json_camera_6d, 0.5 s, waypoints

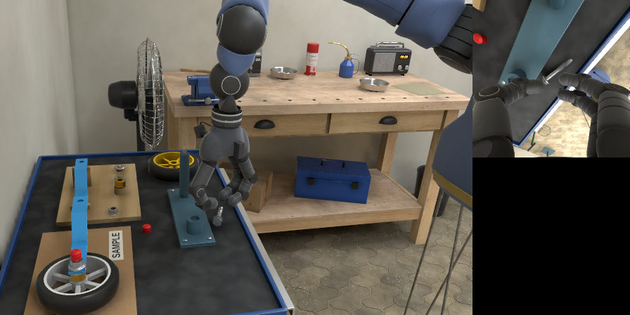R -33 98 988, -7 92 38, 73 -21 65, 23, tips 0 -24 159, 15 22 160, -15 22 160. Camera 531, 5 -92 -40
{"arm": {"position": [-0.033, 0.098, 0.988], "rotation": [-0.676, -0.325, 0.661, 0.733, -0.205, 0.648], "gripper": 0.023, "thumb": [0.000, -0.024, 0.159], "index": [0.015, 0.022, 0.160], "middle": [-0.015, 0.022, 0.160]}}

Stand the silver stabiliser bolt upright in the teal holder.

{"arm": {"position": [-0.036, 0.108, 0.980], "rotation": [-0.971, -0.141, 0.195, 0.231, -0.328, 0.916], "gripper": 0.023, "thumb": [0.000, -0.024, 0.159], "index": [0.015, 0.022, 0.160], "middle": [-0.015, 0.022, 0.160]}}
